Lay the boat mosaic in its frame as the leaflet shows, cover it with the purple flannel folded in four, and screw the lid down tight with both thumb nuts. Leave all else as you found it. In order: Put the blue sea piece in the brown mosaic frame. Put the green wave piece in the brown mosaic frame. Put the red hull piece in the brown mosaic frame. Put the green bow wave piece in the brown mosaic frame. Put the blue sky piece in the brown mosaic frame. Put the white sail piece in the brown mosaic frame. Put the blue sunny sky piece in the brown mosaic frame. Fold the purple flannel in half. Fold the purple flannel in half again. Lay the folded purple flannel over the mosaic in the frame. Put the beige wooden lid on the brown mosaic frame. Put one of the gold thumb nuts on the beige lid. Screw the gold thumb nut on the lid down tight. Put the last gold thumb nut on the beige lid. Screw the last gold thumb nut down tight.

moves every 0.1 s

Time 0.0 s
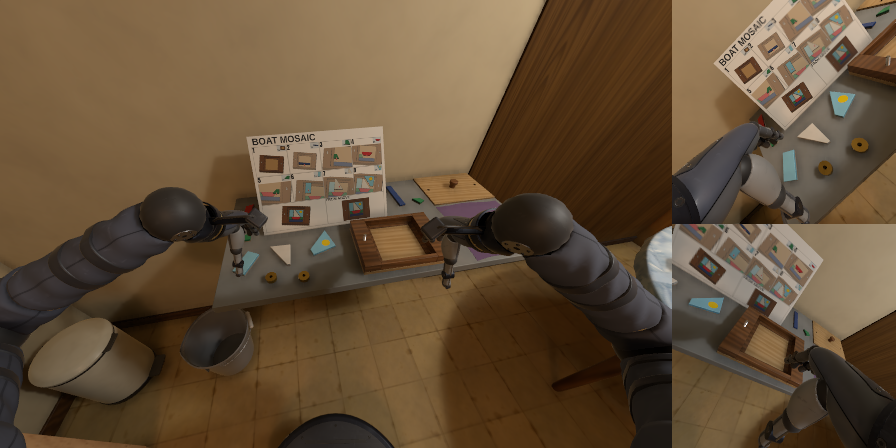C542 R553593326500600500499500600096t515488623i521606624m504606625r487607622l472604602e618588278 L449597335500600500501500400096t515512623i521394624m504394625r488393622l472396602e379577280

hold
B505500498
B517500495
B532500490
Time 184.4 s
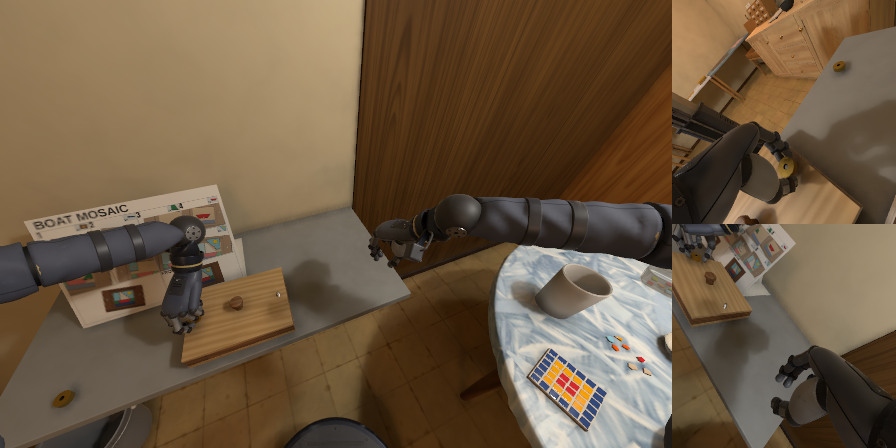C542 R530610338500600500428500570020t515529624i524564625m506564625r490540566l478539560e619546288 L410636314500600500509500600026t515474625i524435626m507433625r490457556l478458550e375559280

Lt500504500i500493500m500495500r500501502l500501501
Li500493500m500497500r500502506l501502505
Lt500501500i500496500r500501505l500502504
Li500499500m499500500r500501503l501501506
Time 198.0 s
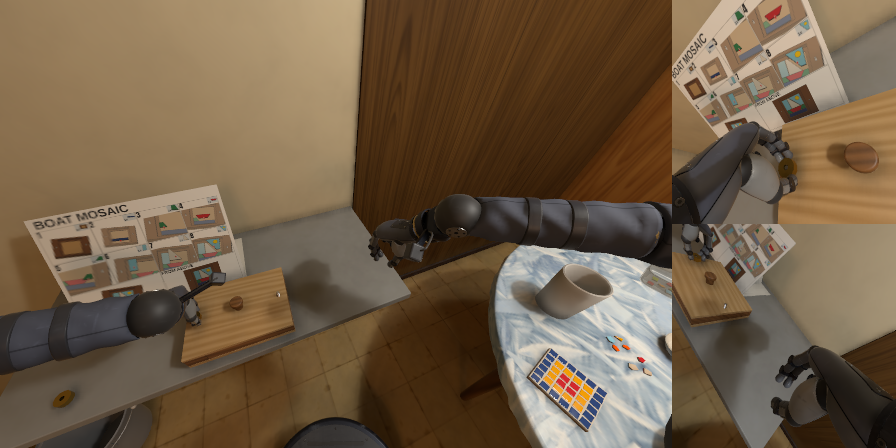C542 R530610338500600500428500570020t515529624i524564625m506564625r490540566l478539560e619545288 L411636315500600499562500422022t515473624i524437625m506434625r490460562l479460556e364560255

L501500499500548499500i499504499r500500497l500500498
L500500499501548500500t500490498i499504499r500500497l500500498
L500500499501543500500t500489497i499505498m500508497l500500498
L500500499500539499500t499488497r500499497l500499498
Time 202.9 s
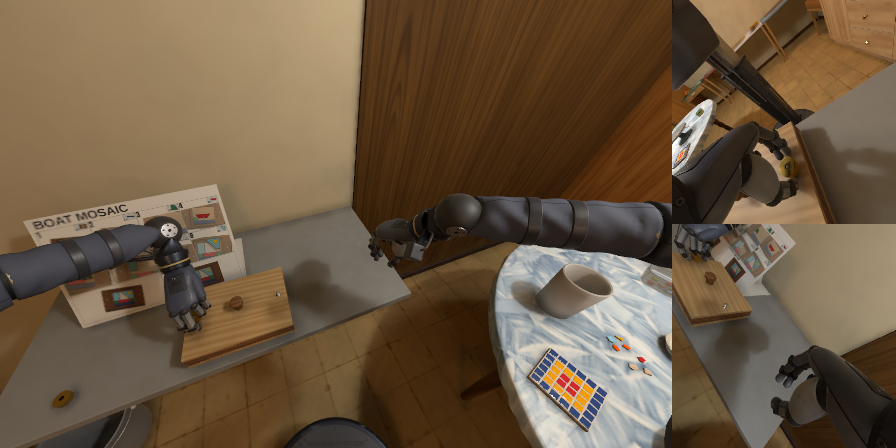C542 R530610338500600500428500570020t515529624i524564625m506564625r490540566l478539560e619545288 L411636314500600500456500590034t515478624i523428626m506428626r490460564l478461559e370560272

L500500500501446500500
L500499499501446500500
L500499499500446499500
L500500499501445499500
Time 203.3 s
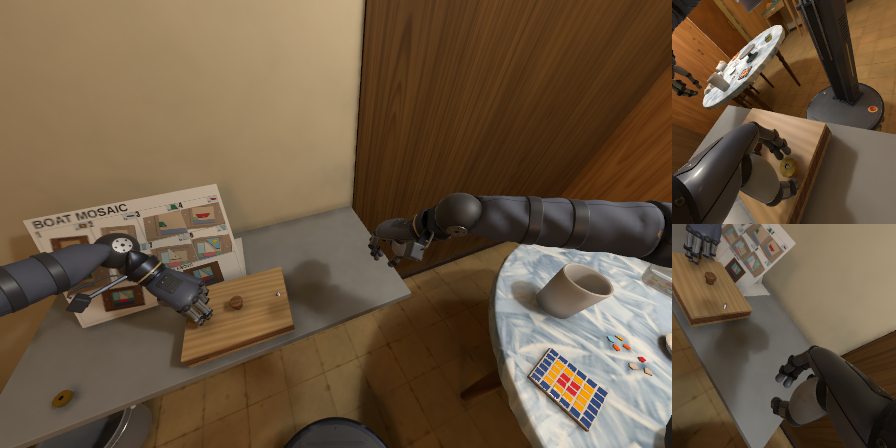C542 R530609338500600500428500570020t515529624i524564625m506564625r490540566l478539560e619545288 L411636314499600499402500519034t515478624i523428626m506428626r490460566l479461560e363559254

L501500500501448500500
L501499500501453500500
L501499500501457500500
L501500499501463500500
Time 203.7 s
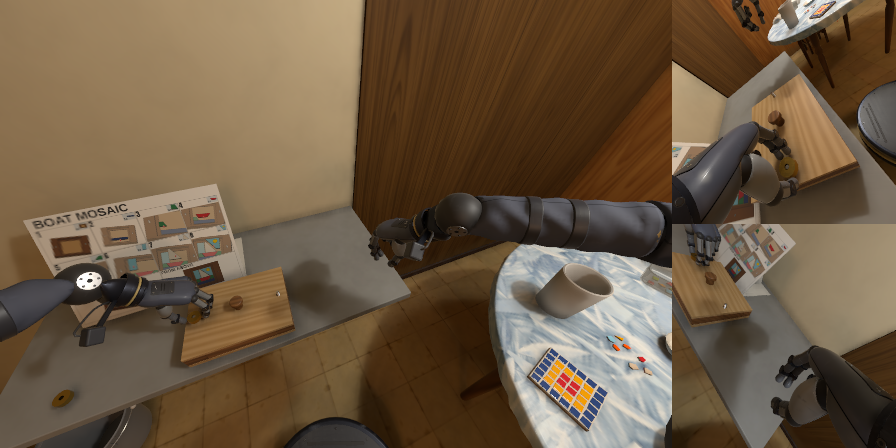C542 R530609338500600500428500570020t515529624i524564625m506564625r490540566l478539560e619545288 L411636314499600499411499454034t515478624i523428626m506428626r490460566l479461560e361556238

L501500499501470500500
L500499500500473500500
L500499500500473499500
L501500500500473499500
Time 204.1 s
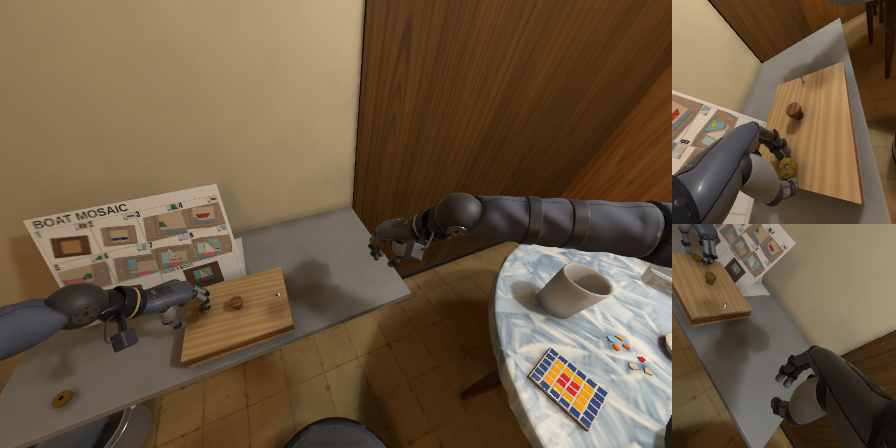C542 R530609338500600500428500570020t515529624i524564625m506564625r490540566l478539560e619545288 L411636314500600499445499416034t515478624i523428626m506428626r490460566l479461560e361554232

L501500500500473500500
L500500500500473500500
L500500500500473500500
L500500501500468501500
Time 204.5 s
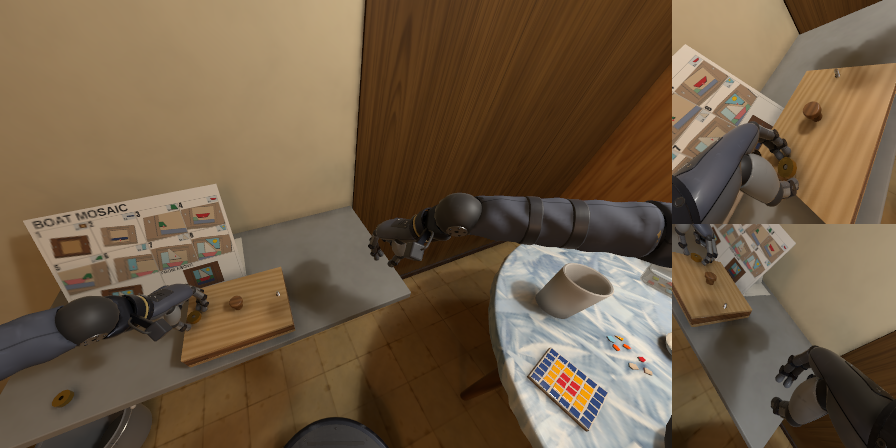C542 R530609338500600500428500570020t515529624i524564625m506564625r490540566l478539560e619545288 L411636314500600499483499401034t515478624i523428626m506428626r490460566l479461560e361554233

L500499501500461501500
L500499501500456500500e501509534
L500500501500451500500
L500500501500451501500e509512553
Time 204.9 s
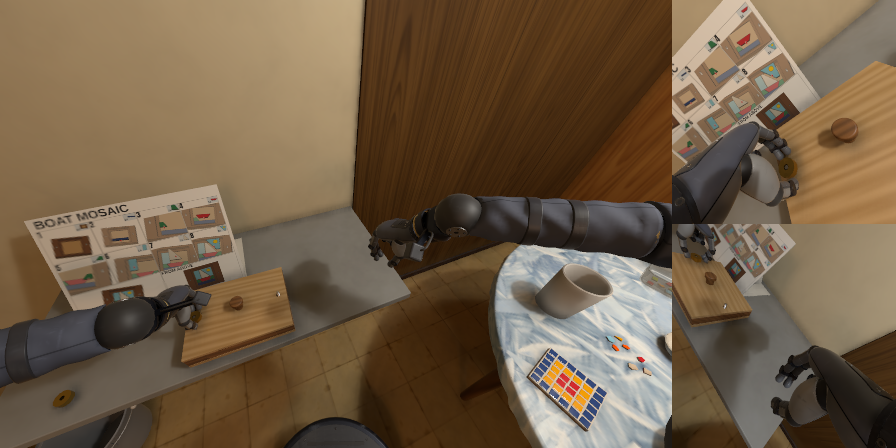C542 R530610338500600500428500570020t515529624i524564625m506564625r490540566l478539560e619545288 L411636315501600500547500411034t515478624i523428626m506428626r490460566l479461560e362559246

L500501500500460501500
L500500500499474501500
L500501499499488501500
L500500499499496501500
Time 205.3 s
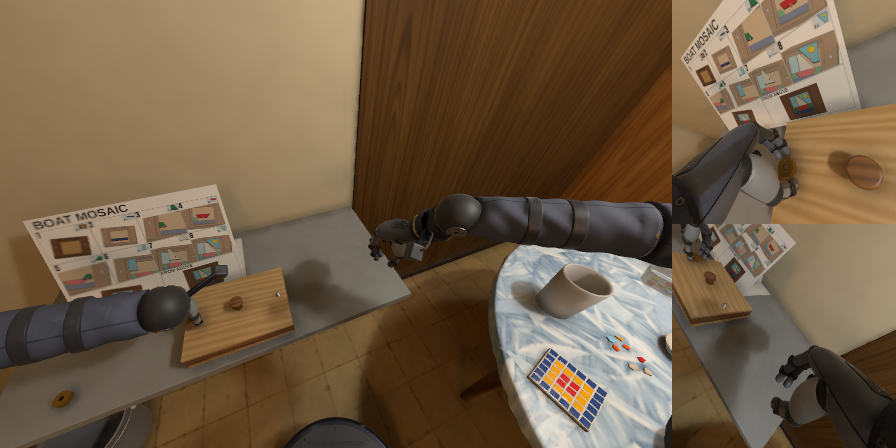C542 R530610338500600500428500570020t515529624i524565625m506564625r490540566l478539560e619545288 L411636314500600501579500438034t515478624i523428626m506428626r490460566l479461560e365562259

hold
hold
Lt500495500i500506500m500506500
hold
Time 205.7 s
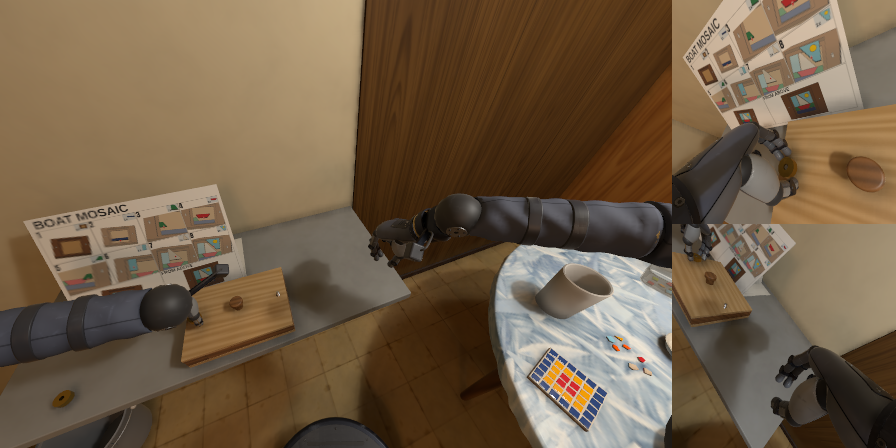C542 R530610338500600500428500570020t515529624i524564625m506564625r490540566l478539560e619545288 L411636314500600500579500439029t515476624i523431626m506431626r490460566l479461560e365562260

Lt500495500i500506500m500506500
Lt500495500i500506500m500501499
Lt500499500i500502500m500502499
Lt500494498i500503498m500504498r500500499l500500499
Lt501491497i499504498m500506498r500500497l500500497
hold
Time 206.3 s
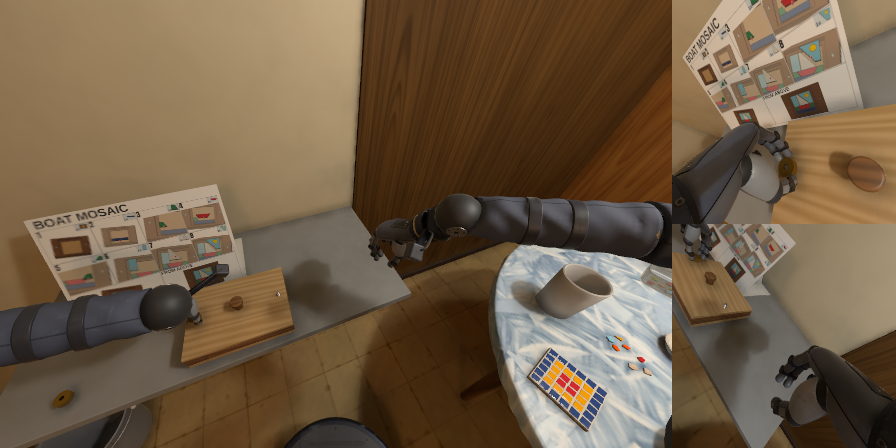C542 R530610338500600500428500570020t515529624i524564625m506564625r490540566l478539560e619545288 L411636314500600500579500439023t515473624i524435625m506434625r490460564l479460558e365562260

L500500500500505500500i499505499r500500497
L500500500500515500500r500500497l501500498
L500500500500527499500l501499498
L501500500500541499500t500491498r500500497l501499498
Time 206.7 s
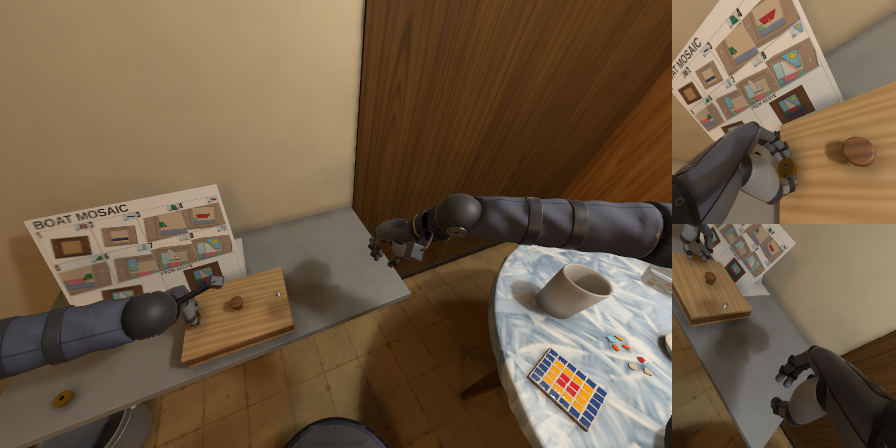C542 R530610338500600500428500570020t515529624i524564625m506564625r490540566l478539560e619545288 L411636315500600499557499418023t515473624i523436625m506434625r490460561l479460555e363560253

L501500499501549499500r500500497l500500498
L501500499501547500500
L501500499500542500500t500489498i500505499m500505499r500499497l500500498
L500500500500537499500t501488497m500506498l500499498
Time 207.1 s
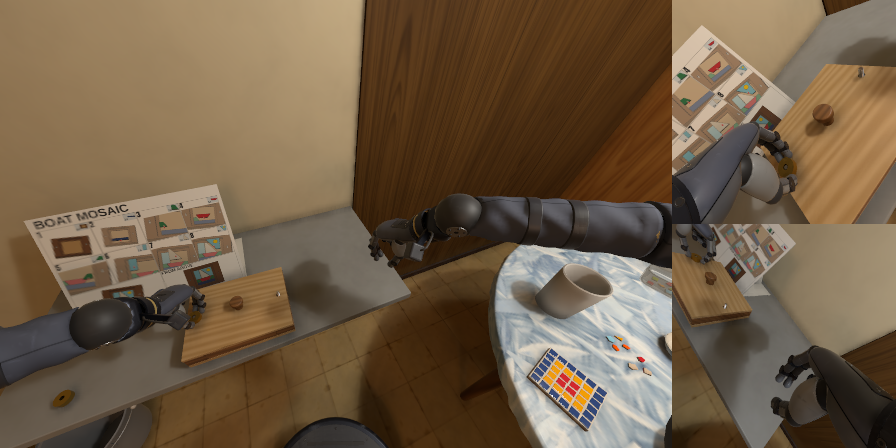C542 R530610338500600500428500570020t515529624i524564625m506564625r490540566l478539560e619545288 L411636314499600499499499400023t515473624i524436625m506434625r490460558l479460553e361555236

L500500500500532499500t501487497i499506498
L500500500501528500500r499499499l500499499
L500500500501527500500l500499499
L500500500500527500500t500491498i499503499m500504499r500499499
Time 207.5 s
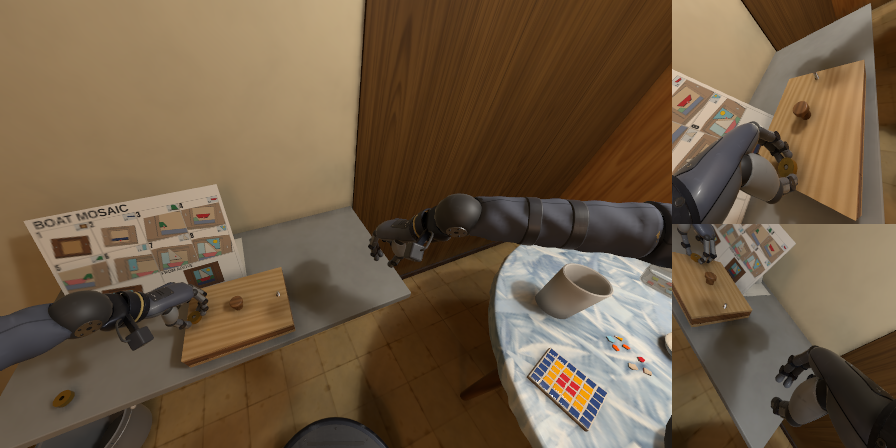C542 R530610338500600500428500570020t515529624i524565625m506564625r490540566l478539560e619545288 L411637314500600500451500413022t516472624i524436625m506435625r490458557l478458552e361554232

L500500501500527500500t499491498r500498499
L500500501500528500500t499490498i499504499
L500500501500528500500t498488497i499505499m500505499
L500500500500532500500t498487496i499506498m500506498
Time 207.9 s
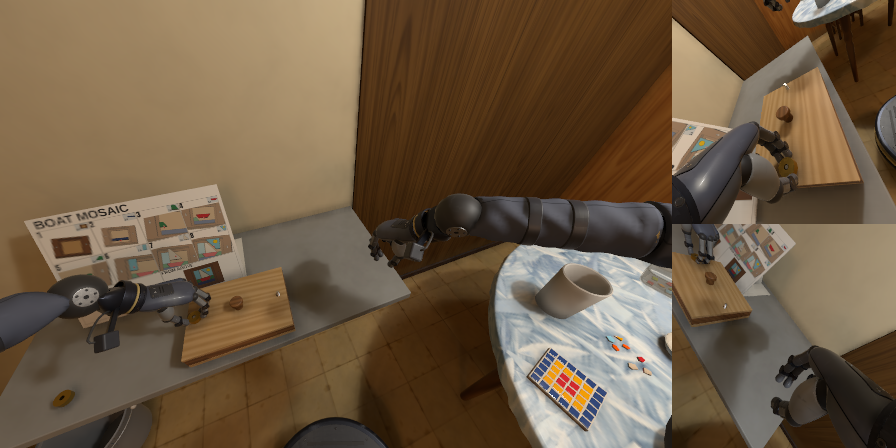C542 R530610338500600500428500570020t515529624i524564625m506564625r490540566l478539560e619545288 L411636314499600500420499440022t517472624i524435625m506435625r490457556l478458551e361555236

L501500500500539499500
Re500500499 L501500501500544499500e503506532
L501500501500549500500i499506499
L500500501500554501500
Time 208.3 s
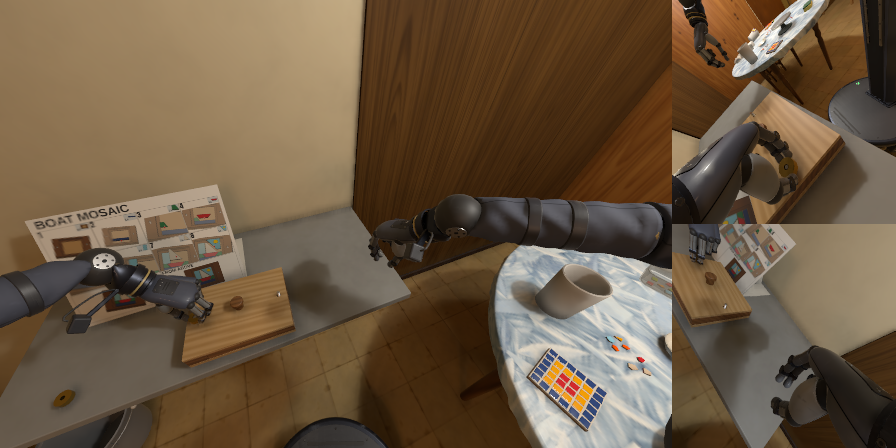C542 R530610338500600500428500570020t515529624i524564625m506564625r490540566l478539560e619545288 L411637314500600501400500495022t517473624i524436625m506435625r490457556l478458551e362558248

L501500501499555500500
L501500501499555500500e515506547
L501500501500555501500
L501500501500556501500t497487497m500505499e518501541
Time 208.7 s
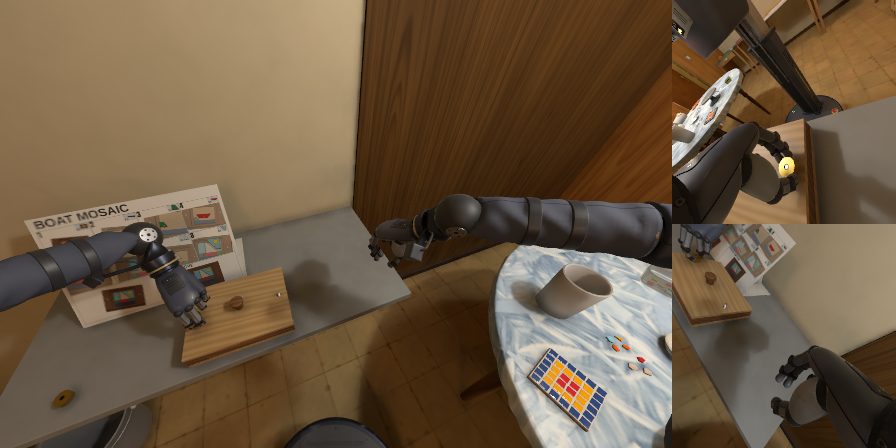C542 R530610338500600500428500570020t515529624i524564625m506564625r490540566l478539560e619545288 L411637314501600501436500577022t517473624i524436625m506435625r490457556l478458551e368561267

L501500501499556501500
L501500501500553502500
L501500501500542502500
L501500500500530501500t496488497m500505498
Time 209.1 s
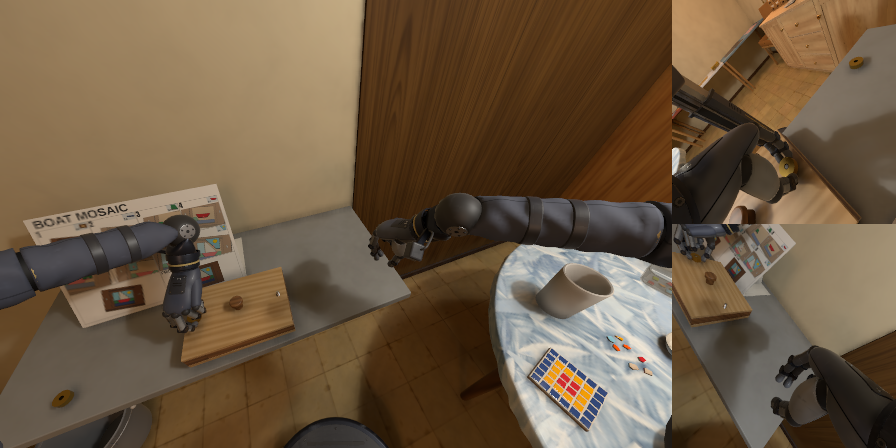C542 R530609338500600500428500570020t515529624i524564625m506564625r490540566l478539560e619545288 L411636314501600500500500600022t517472624i524435626m506435626r490457556l478458551e374561278

L501500500500516501500
hold
hold
L501500500500500500500
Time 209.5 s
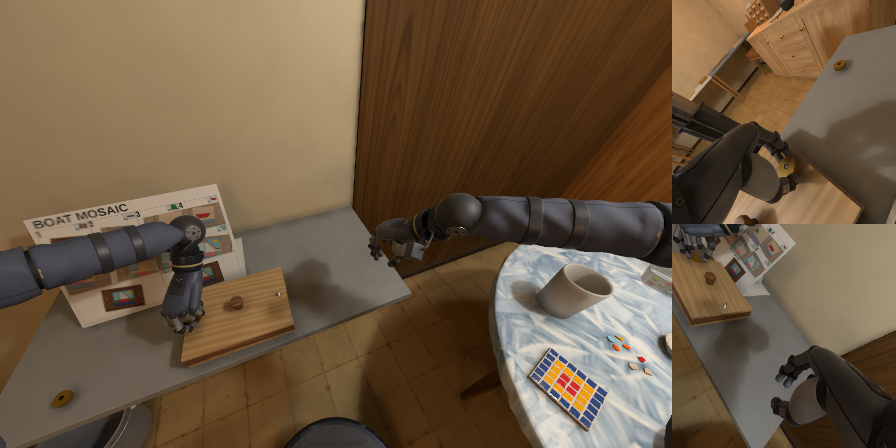C542 R530609338500600500428500570020t515529624i524564625m506564625r490540566l478539560e619545288 L411636314501600500509500600022t516472624i524435626m506435626r490457556l478458551e375561280

hold
Lt495488497
hold
Lt496490497i499505498m500504498
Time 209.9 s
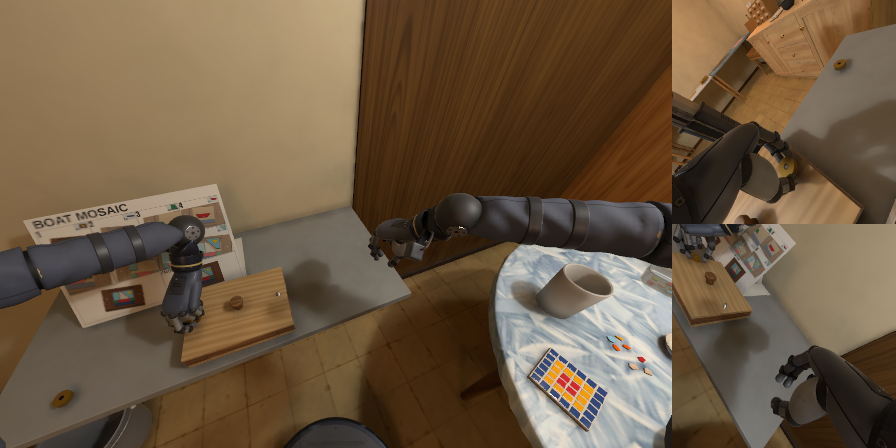C542 R530609338500600500428500570020t515529624i524564625m506564625r490540566l478539560e619545288 L411636314501600500508500600022t515472624i524435626m506435626r490457556l478458551e375561280

Lt499496499i500502499m500502499
Lt501501500i500499500m500499500
Lt501502500i500498500m500498500
Lt501503500i499497500m500497500
Lt500504500i500496500m500496500
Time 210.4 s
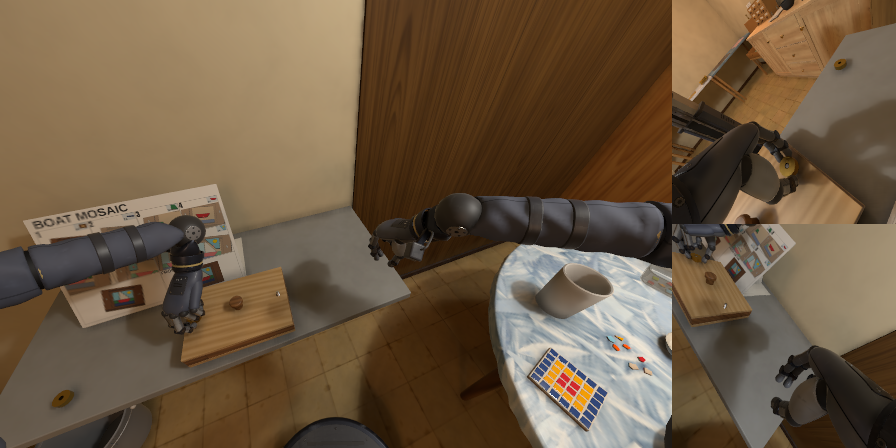C542 R530609338500600500428500570020t515529624i524564625m506564625r490540566l478539560e619545288 L411636314501600500509500600027t516474624i524432625m506432625r490457556l478458551e375561280

Li500495500m500496500r500501502l500500502
Lt499502500i500497500r500502506l501502505
L499499500500499501500r500502504l500501503
L500499500500490501500r500503504l501502505
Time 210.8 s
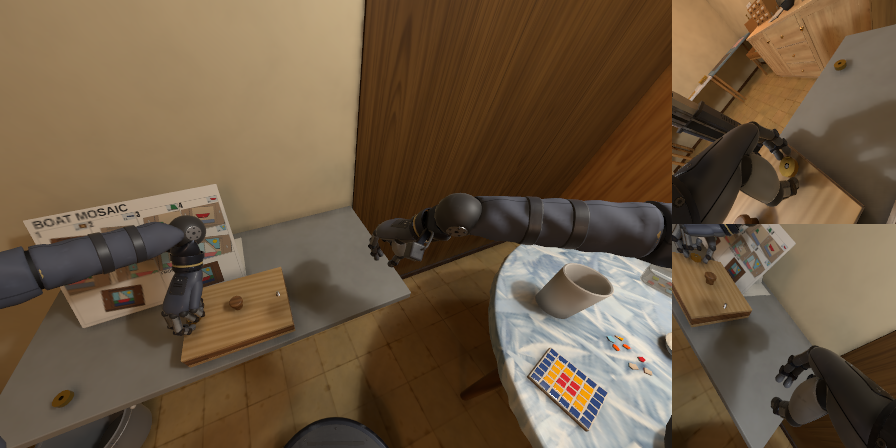C542 R530609338500600500428500570020t515529624i524564625m506564625r490540566l478539560e619545288 L411636314501600500508500600034t516477624i524428625m506429625r490459560l479460555e375561280

L500500500500478501500r500502504l500501504
L500501499500464500500
L500501499500452500500
L500500500500447500500r500499501l501500501e484497470
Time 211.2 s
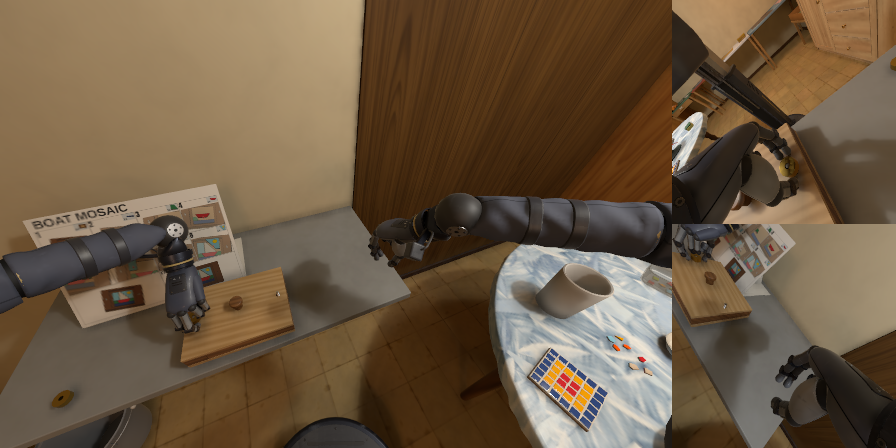C542 R530609338500600500428500570020t515529624i524564625m506564625r490540566l478539560e619545288 L411636314500600500458500591034t515477624i524428625m506428625r490461564l478461559e371562273

L500499499500446500500r500499501
L500499500500446500500r500499501
L500500500501446499500r500500501
L500500499501445499500r500500501
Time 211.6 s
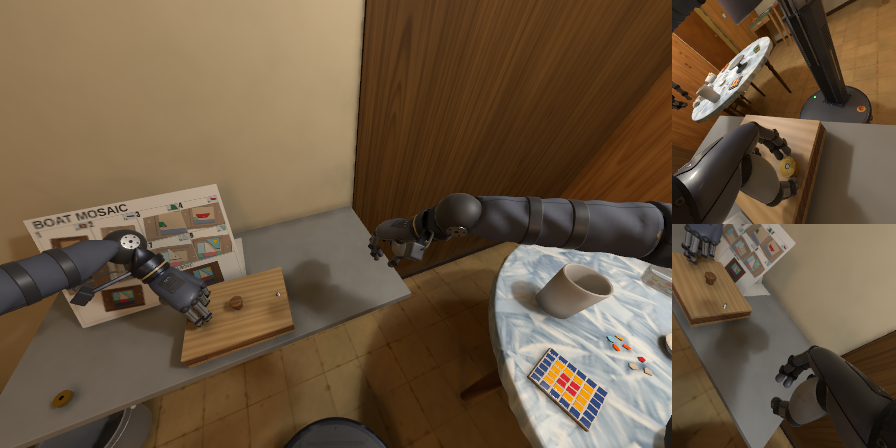C542 R530610338500600500428500570020t515529624i524564625m506564625r490540566l478539560e619545288 L411636314499600500405500531034t515477624i524428625m506428625r490460565l479461559e364560257

L500499499501446500500
L500499499501449500500
L501500500501452500500
L501500500500458500500
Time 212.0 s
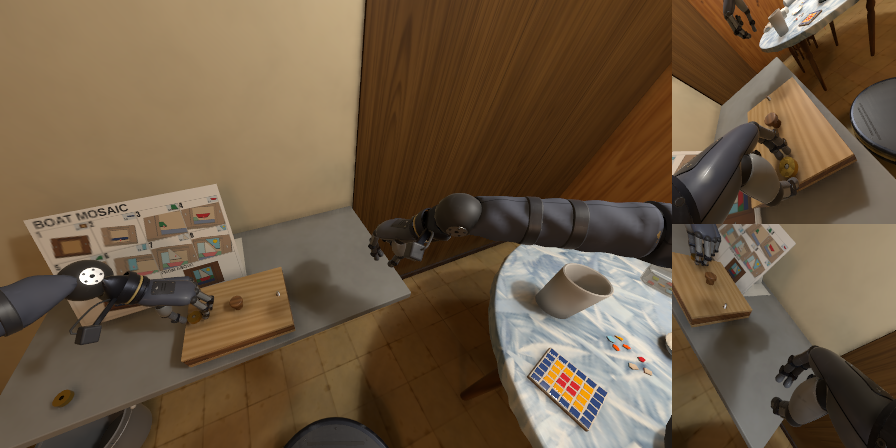C542 R530609338500600500428500570020t515529624i524564625m506564625r490540566l478539560e619545288 L411636314499600499411499454034t515477624i524428625m506428625r490460566l479461560e361556240

L501499500501467499500
L501500500501472500500
L501500499500473500500
L501499499500473500500
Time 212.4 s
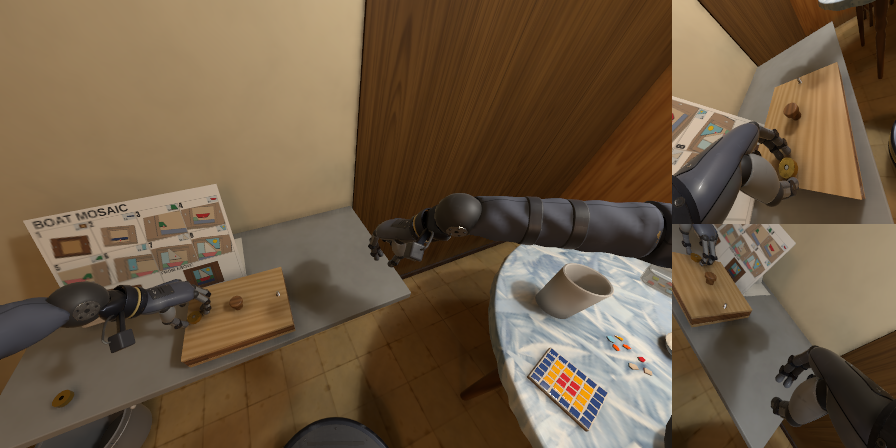C542 R530609338500600500428500570020t515529624i524564625m506564625r490540566l478539560e619545288 L411636314500600499441499419034t515477624i524428625m506428625r490460566l479461560e361554233

L501500500500473500500
L500500500500473500500
L500500500500473500500
L500500501500471500500
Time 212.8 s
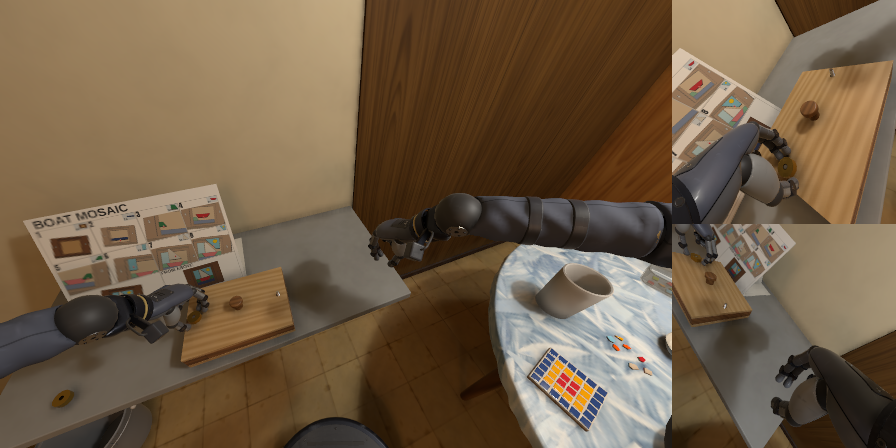C542 R530609338500600500428500570020t515529624i524565625m506564625r490540566l478539560e619545288 L411636314500600499478499402034t515477624i524428625m506428625r490460566l479461560e361554233

L500500501500465500500
L500499501501459501500
L500499501501453501500e503512540
L500500501500449500500
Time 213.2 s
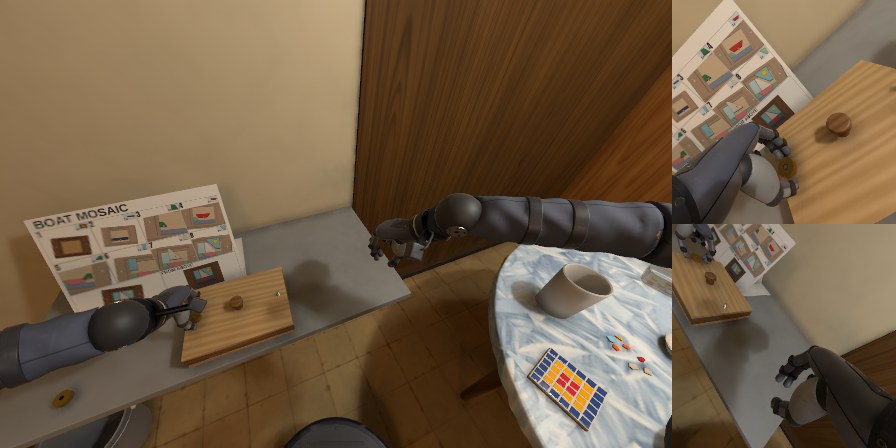C542 R530610338500600500428500570020t515529624i524564625m506564625r490540566l478539560e619545288 L411637314501600500538500407034t515477624i524428625m506428625r490460566l479461560e361558244

L499500501500456501500
L499501500499467501500e511509539
L500500500499480501500
hold
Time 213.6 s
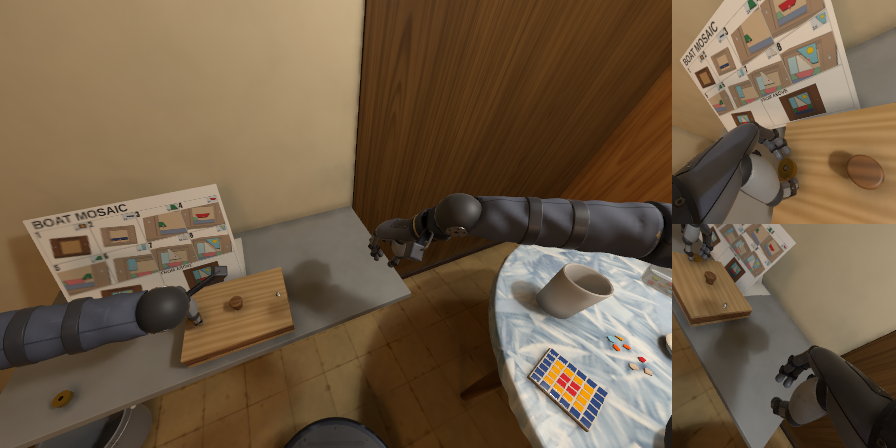C542 R530610338500600500428500570020t515529624i524564625m506564625r490540566l478539560e619545288 L411636315500600501578501438034t515477624i524428625m506428625r490460566l479461560e365562259

L500501499499499500500
hold
Lt500498500i500503500m500503500
Lt500495500i500505500m500505500
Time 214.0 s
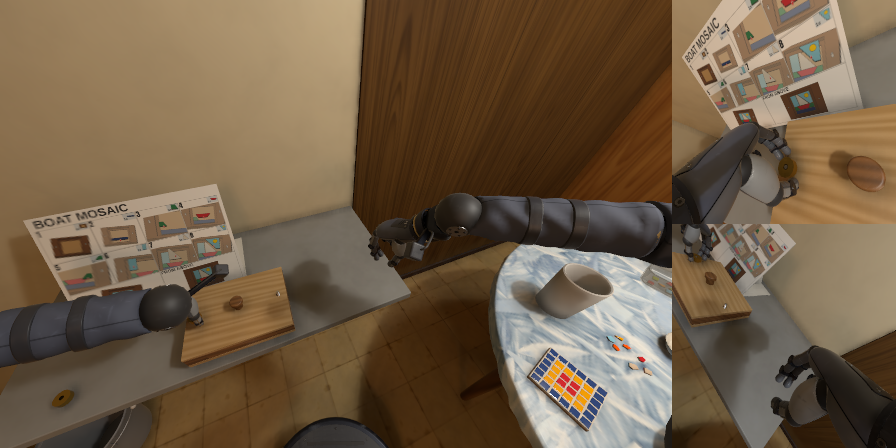C542 R530609338500600500428500570020t515529624i524564625m506564625r490540566l478539560e619545288 L411636315500600500579500439034t515477624i524428625m506429625r490460566l479461560e365562260

Li500505500m500505500
Lt500496500i500505500m500505500
Lt500501500i500505500m500505500
Li500505500m500501500
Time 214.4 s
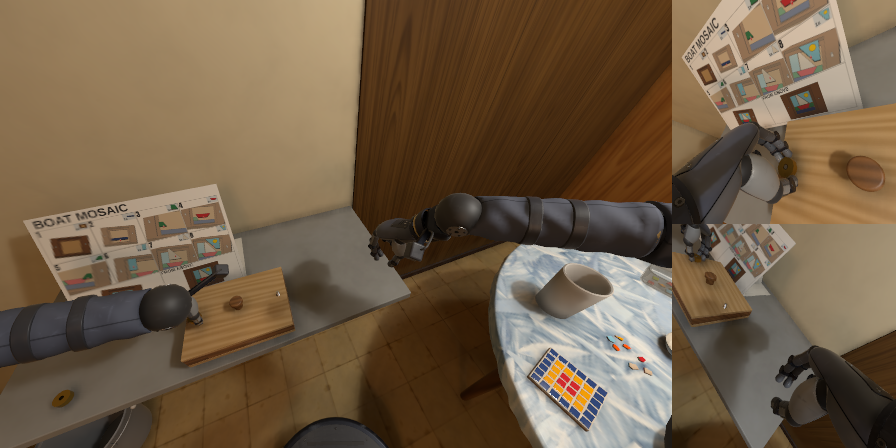C542 R530609338500600500428500570020t515529624i524564625m506564625r490540566l478539560e619545288 L411636315500600500579500438025t515474625i524435626m506434626r490460566l479461560e365562260

Lt500496499i500501499m500502499
Lt501485496i499504498m500506497r500499498l500500498
Lt502477493i499508497m500510496r500500497
Lt501482495i499507498m500508497l500500497
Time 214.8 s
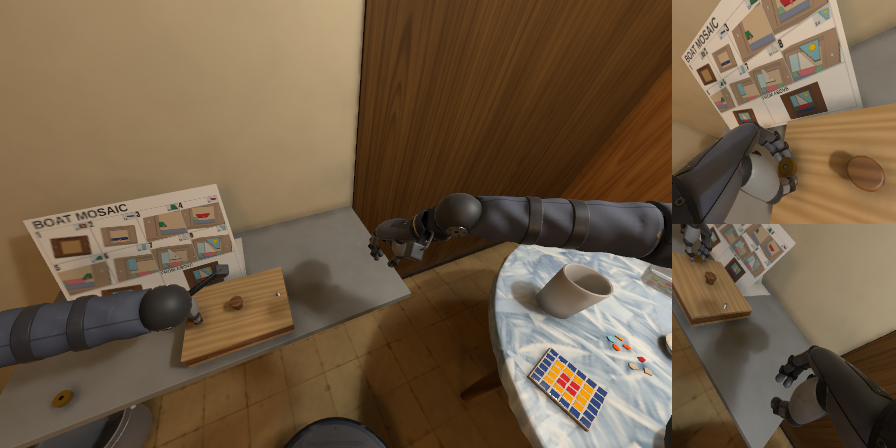C542 R530609338500600500428500570020t515529624i524564625m506564625r490540566l478539560e619545288 L411636315500600500579500438022t516472624i524436625m506435625r490460564l479461558e365562260

L500499500i499508498r500500497
L500499500500509500500m499509497r500500497l501499498
L500499500500521500500r500500497l501499498
L500499500500536500500
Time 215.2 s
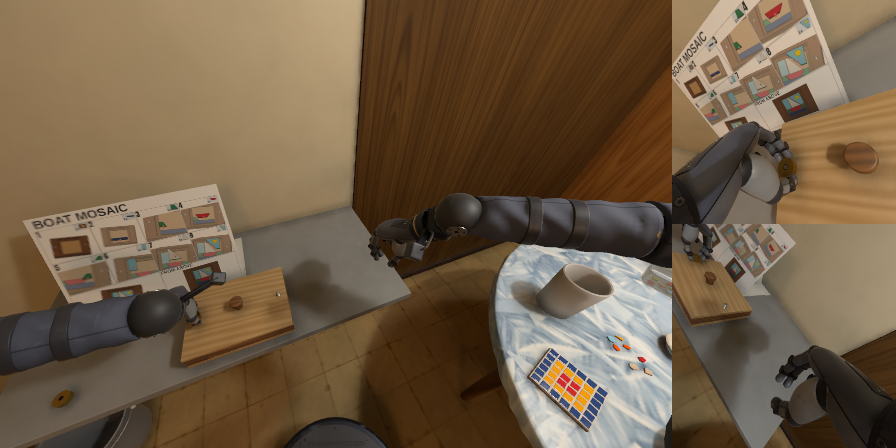C542 R530610338500600500428500570020t515529624i524564625m506564625r490540566l478539560e619545288 L411636314500600500569500427022t516473624i524436625m506435625r490460561l479460555e364561255

L500500500500548499500t501482495r500500497l500500498
L500500499501549499500t501480494i499509497m500509496l500500498
L500500499501544500500t501477493i498510497m500510496r500499497l500500498
L500500500500540500500t501476492m500511495l500499498
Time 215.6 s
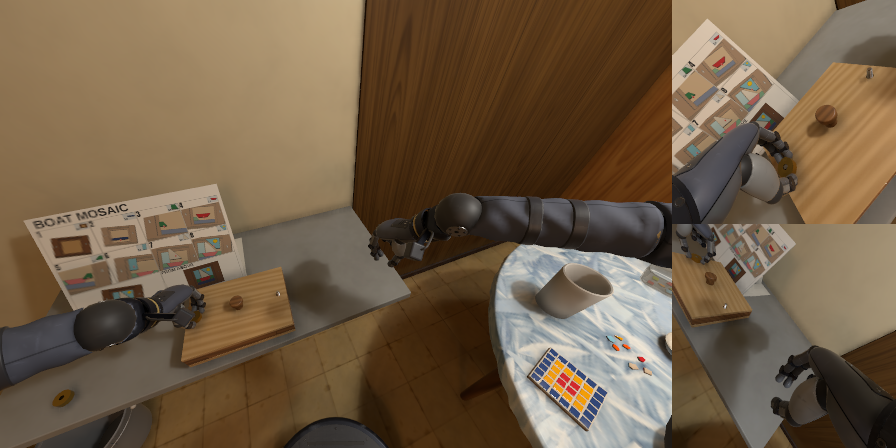C542 R530609338500600500428500570020t515529624i524565625m506564625r490540566l478539560e619545288 L411637314499600499498499400021t516472624i524436625m505435625r491460558l479460553e361556237

L500500500500534499500
L500499500500529499500r499499499
L500499501500527499500
L500500501501527499500t500481494i499508497m500509496r499499499l500499499
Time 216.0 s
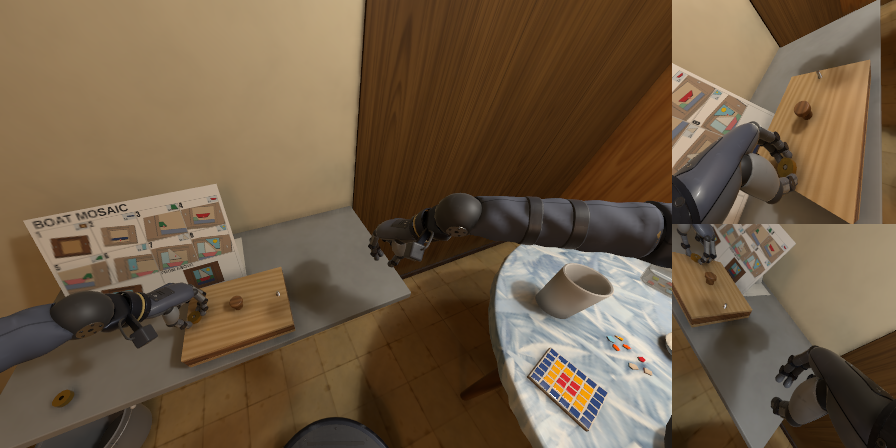C542 R530609338500600500428500570020t515529624i524565625m506564625r490540566l478539560e619545288 L411637314500600499455499411021t516473624i523437625m506436625r490459556l479459552e361554232

L500499501501527500500i499508498m500508497r500498499
L500499501500527500500t500478493i499509497m500509496
L500500501500527500500t501476492i499510497m500511496
L500500501500528500500
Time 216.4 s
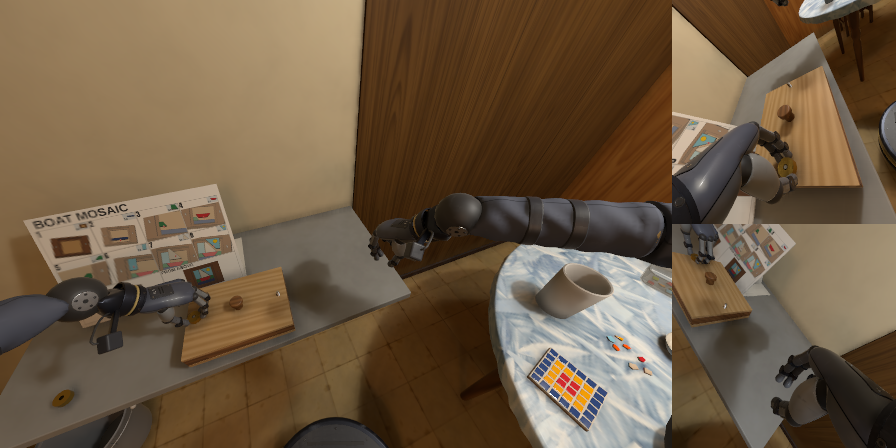C542 R530609338500600500428500570020t515529624i524565625m506564625r490540566l478539560e619545288 L411637314500600500424500436021t516472624i524436625m506436625r490457556l478458551e361555235

L500500501500534500500t500476492
L501500501500542500500
L501500501500548500500e503508537
L501500501500552500500
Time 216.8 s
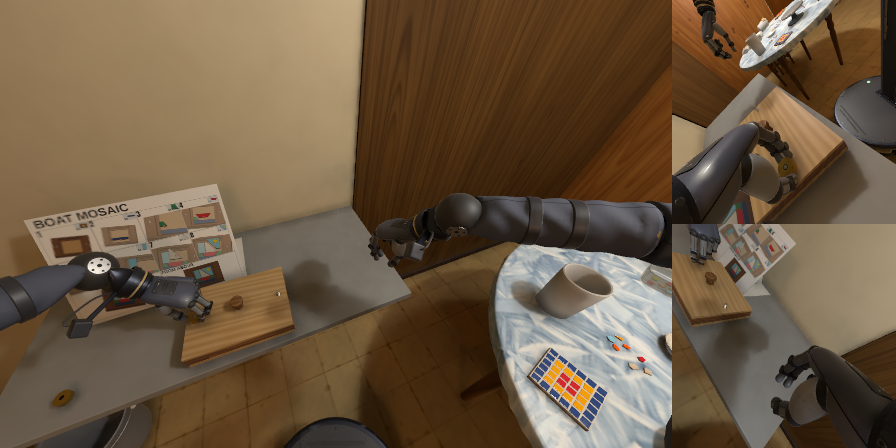C542 R530609338500600500428500570020t515529624i524564625m506564625r490540566l478539560e619545288 L411636314500600501400500495021t516472624i524436625m506436625r490457556l478458551e362558246

L501499502499555500500
L501500501499556500500
L501500501499551500500e515505543
L501499501499544501500
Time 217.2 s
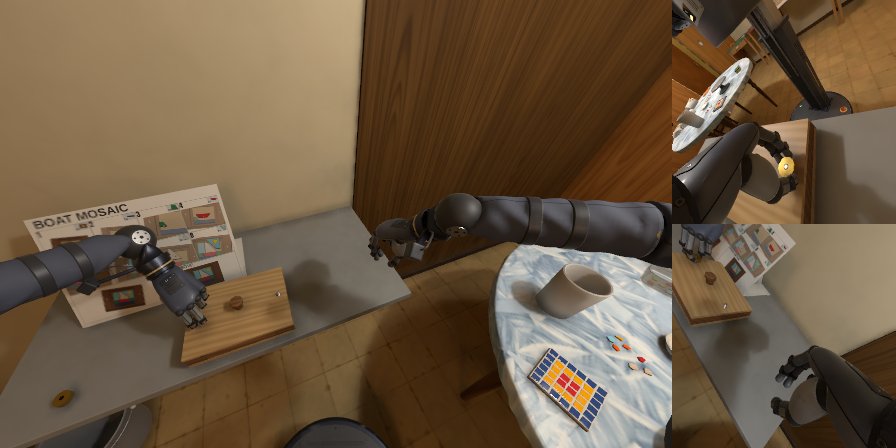C542 R530610338500600500428500570020t515529624i524564625m506564625r490540566l478539560e619545288 L411637314501600500425500567021t517472624i524436625m506436625r490457556l478458551e367561264

L501499501500538501500
L501500500500532501500
L501500500499529501500t497477492i498512496m500509496
L501499500499528501500e510498519
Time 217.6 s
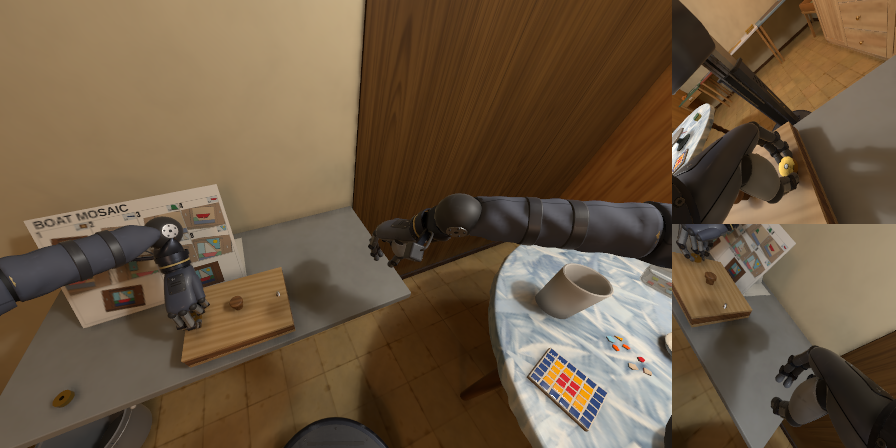C542 R530610338500600500428500570020t515529624i524564625m506564625r490540566l478539560e619545288 L411637314501600500459500591021t518472624i524435625m505437625r490457556l478458551e371562273

L501499500500528501500
L501499500500528501500
L500499500500525501500t495478492
L500499500500520501500
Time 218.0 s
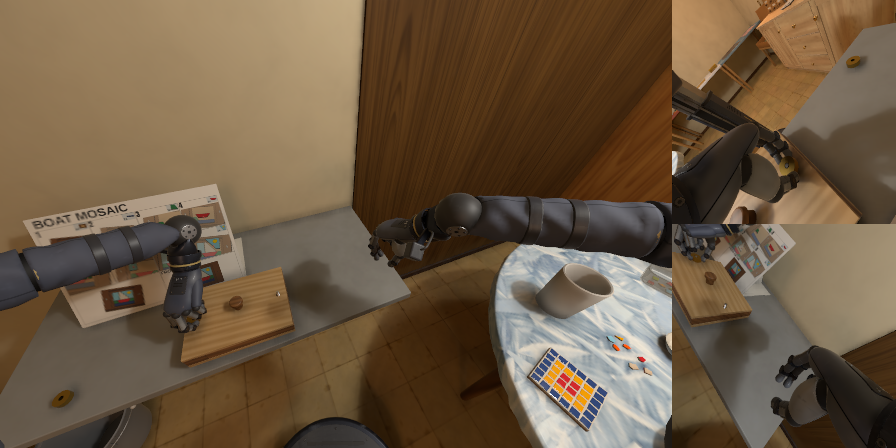C542 R530609338500600500428500570020t515529624i524564625m506564625r490540566l478539560e619545288 L411636314501600500501500600020t519471624i524435625m505437625r490457556l478458551e374562278

L500499500500513501500t493479493i498514496
L500499500500506501500
hold
Lt491479492
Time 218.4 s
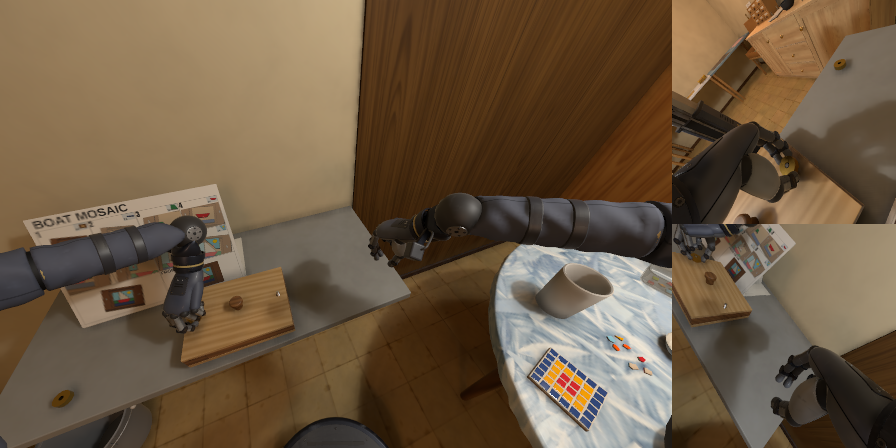C542 R530609338500600500428500570020t515529624i524564625m506564625r490540566l478539560e619545288 L411636314500600500509500600020t519470624i524434626m505437625r490457556l478458551e375562280

hold
hold
hold
L499499499t491480492
hold
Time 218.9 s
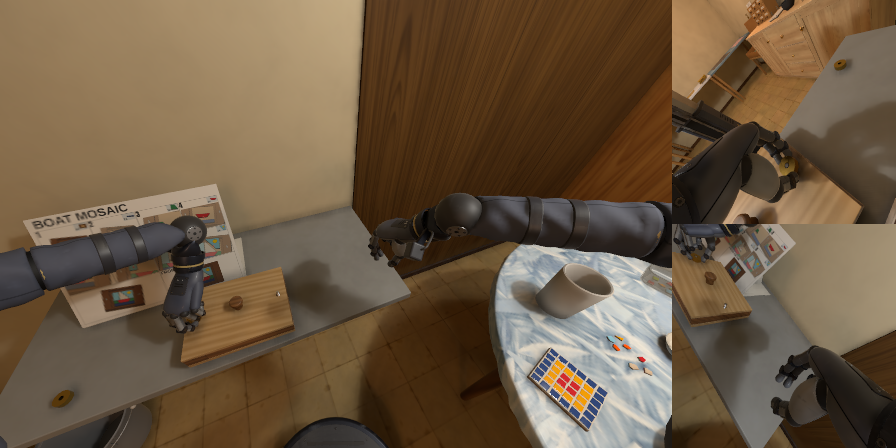C542 R530609338500600500428500570020t515529624i524564625m506564625r490540566l478539560e619545288 L411636314500600500509500600020t518471624i524435625m505437625r490457556l478458551e375562280

hold
hold
L499499499500505500500t491479493m501508497
L499499500500510500500
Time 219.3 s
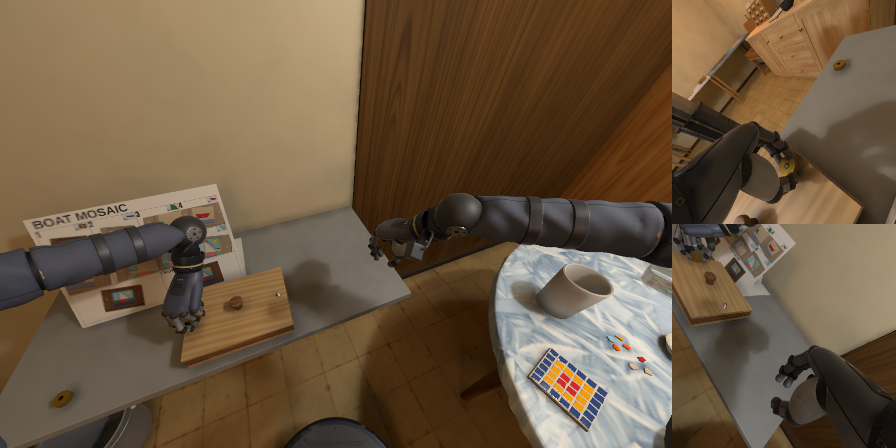C542 R530609338500600500428500570020t515529624i524565625m506564625r490540566l478539560e619545288 L411636314500600500511500599020t517471624i523435625m505437625r490457556l478458551e375562280

L499499500500512500500
L499499500500511500500
L499499500500507500500
Lt491479492i499513496
